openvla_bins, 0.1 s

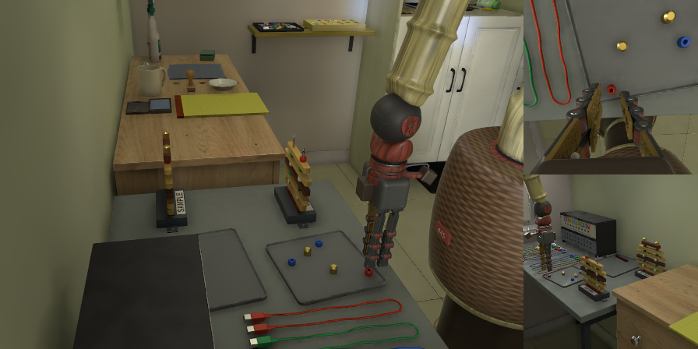R 217 151 898, -2 88 47, -20 -46 87, 26. Base. Camera 1384, 3 -89 -46

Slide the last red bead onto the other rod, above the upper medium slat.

128 129 129 128 128 128 49 128 128 128
